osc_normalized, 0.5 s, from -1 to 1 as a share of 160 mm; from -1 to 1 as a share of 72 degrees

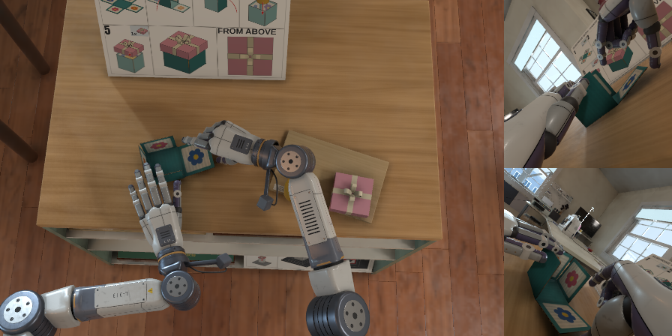R 737 -38 769, 19 58 -79, 25 75 61, 56, tips 16 -2 125, 15 95 126, 6 44 74, -10 40 66, -21 39 60. L 627 52 716, 61 25 -75, -71 -23 -66, 29, tips 56 -104 74, 27 -145 95, 5 -151 102, -17 -145 97, -40 -122 87. Base. Camera 330 -146 2023, 28 0 -96, 2 -100 1

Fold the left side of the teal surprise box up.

[-0.001, 0.202, 0.161, 0.078, 0.056, 0.007, -0.17, 0.000, 0.000, 0.000, 0.000, 0.000, 0.000, 0.000, 0.000, 0.000, 0.000, 0.000, 0.000, 0.000, 0.000, 0.000, 0.000, 0.000, 0.000, 0.000, 0.000, 0.000, 0.66, 0.000, 0.000, 0.000, 0.000, 0.000, 0.000, -0.003, -0.001, 0.010, 0.000, 0.000, 0.000, 0.000, 0.000, 0.000, 0.000, 0.000, 0.000]
